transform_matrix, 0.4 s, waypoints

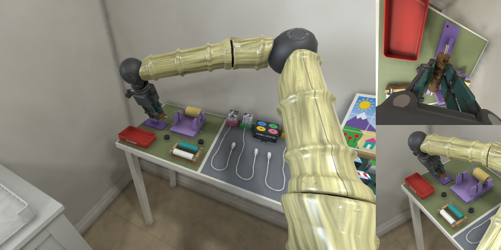R 780 -180 127, 26 -31 -91, 59 -70 40, 25. Base. Head -25 34. Camera 131 -38 497, 75 -35 -56, -42 -91 0
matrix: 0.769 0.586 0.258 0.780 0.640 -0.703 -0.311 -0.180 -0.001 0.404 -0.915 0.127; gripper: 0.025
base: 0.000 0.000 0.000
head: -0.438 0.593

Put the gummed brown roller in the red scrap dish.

matrix: 0.768 0.601 0.223 0.788 0.641 -0.720 -0.267 -0.093 0.000 0.347 -0.938 0.102; gripper: 0.000
head: -0.436 0.594
